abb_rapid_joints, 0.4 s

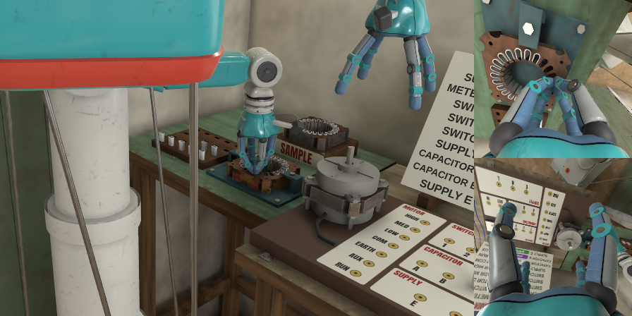R joints 82 22 -80 88 84 -82 -8, 417 -7 323, 0 0 -100, 0 100 0, 126, tips 0 -73 123, 72 0 123, 0 72 123, -72 0 123. L joints 1 6 1 90 5 -90 89, 344 319 53, 2 0 -100, 0 -100 0, 2, tips 0 8 125, 6 0 124, 0 -7 124, -6 0 124. Torso joints 682. Base. Camera -24 -689 534, 28 87 -40, 96 -28 6
T_ROB_R: MoveAbsJ [81.9,21.5,-79.8,87.8,84.0,-82.2,-7.8], vmax, fine, tool0;
T_ROB_R: g_MoveTo 126.1;
T_ROB_R: Set_thumb [0.0,-72.6,123.2];
T_ROB_R: Set_index [72.4,0.0,123.3];
T_ROB_R: Set_middle [0.0,72.4,123.3];
T_ROB_R: Set_ring [-72.4,0.0,123.3];
T_ROB_L: MoveAbsJ [0.6,5.6,0.9,90.3,5.4,-90.0,89.4], vmax, fine, tool0;
T_ROB_L: g_MoveTo 1.9;
T_ROB_L: Set_thumb [0.0,7.8,124.7];
T_ROB_L: Set_index [5.5,0.0,124.2];
T_ROB_L: Set_middle [0.0,-7.5,124.2];
T_ROB_L: Set_ring [-5.5,0.0,124.0];
Set_torso [681.9];
Set_base [0.0,0.0,0.0];

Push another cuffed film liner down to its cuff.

T_ROB_R: MoveAbsJ [82.0,21.3,-79.7,87.3,84.1,-82.3,-8.1], vmax, fine, tool0;
T_ROB_L: MoveAbsJ [0.6,5.6,0.9,88.6,5.6,-89.0,89.0], vmax, fine, tool0;
T_ROB_L: g_MoveTo 0.0;
T_ROB_L: Set_thumb [0.0,2.8,120.7];
T_ROB_L: Set_index [-1.5,0.0,120.2];
T_ROB_L: Set_middle [0.0,-0.5,120.2];
T_ROB_L: Set_ring [1.5,0.0,120.0];
Set_torso [681.1];
Set_base [0.1,0.0,0.0];
